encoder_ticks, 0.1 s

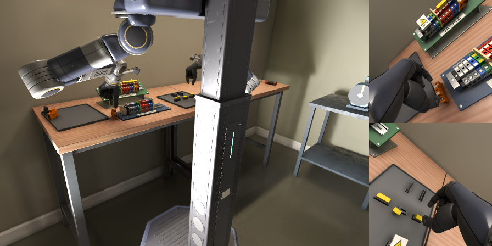R joints 88 44 -72 108 47 -76 0, 456 -370 928, 4 1 -100, 100 4 4, 11, tips 15 28 124, 15 65 125, 6 43 74, -10 40 66, -21 39 60. L joints 64 64 -109 125 23 -73 67, 414 162 895, 3 0 -100, -100 7 -3, 23, tips 15 -20 124, 15 -73 125, 7 -43 74, -10 -40 66, -22 -39 60. Torso joints 591. Base. Camera -579 570 1235, 70 -60 -39, -65 -76 3
3048,2548,1229,3274,2584,1184,2048,11,15,28,124,15,65,125,6,43,74,-10,40,66,-21,39,60,2778,2779,803,3468,2306,1223,2809,23,15,-20,124,15,-73,125,7,-43,74,-10,-40,66,-22,-39,60,591,0,0,2048

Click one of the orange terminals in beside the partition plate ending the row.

3049,2548,1229,3274,2584,1184,2048,11,15,28,124,15,65,126,5,43,74,-10,40,66,-21,39,60,2791,2771,774,3452,2288,1261,2794,22,15,-22,124,15,-71,125,7,-43,74,-10,-41,65,-21,-39,60,591,0,0,2048
